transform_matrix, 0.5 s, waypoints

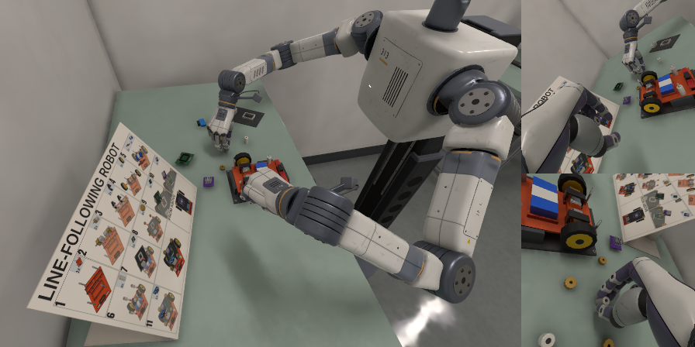R 565 -166 33, 0 0 -100, 58 81 0, 8, tips 15 32 125, 24 53 126, 6 58 126, -10 40 66, -22 39 60. L 537 210 188, 13 -31 -94, -36 87 -34, 11, tips 15 -29 124, 15 -66 126, 6 -43 74, -10 -40 65, -21 -39 59. Base. Camera 646 549 657, -20 -65 -73, -97 25 4
right matrix: -0.814 0.580 -0.003 0.565 0.580 0.814 -0.001 -0.166 0.002 -0.003 -1.000 0.033; gripper: 0.008; thumb: 0.015 0.032 0.125; index: 0.024 0.053 0.126; middle: 0.006 0.058 0.126; ring: -0.010 0.040 0.066; little: -0.022 0.039 0.060
left matrix: -0.925 -0.356 0.133 0.537 -0.380 0.871 -0.313 0.210 -0.005 -0.340 -0.940 0.188; gripper: 0.011; thumb: 0.015 -0.029 0.124; index: 0.015 -0.066 0.126; middle: 0.006 -0.043 0.074; ring: -0.010 -0.040 0.065; little: -0.021 -0.039 0.059
base: 0.000 0.000 0.000

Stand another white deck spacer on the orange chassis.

right matrix: -0.816 0.578 0.001 0.565 0.578 0.816 -0.004 -0.165 -0.003 -0.003 -1.000 0.035; gripper: 0.000; thumb: 0.015 0.044 0.122; index: 0.023 0.051 0.123; middle: 0.006 0.051 0.123; ring: -0.010 0.040 0.061; little: -0.021 0.040 0.056
left middle: 0.006 -0.043 0.075; ring: -0.010 -0.040 0.066; little: -0.021 -0.040 0.059
